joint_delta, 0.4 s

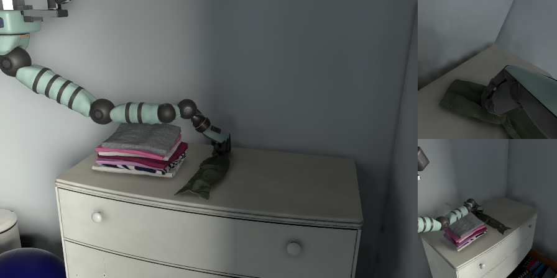R joints -8 56 44 -16 -56 23, 766 188 864, 5 23 -97, 99 10 8, 0, tips 15 40 123, 21 51 124, 5 44 72, -11 40 64, -27 38 58. Torso joints 332. Base. Camera 1130 -1313 1447, -26 91 -32, 96 27 1

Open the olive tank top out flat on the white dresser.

R499500494511515488507t500490502i501510502m500500501r500500501l500500502 B500500500
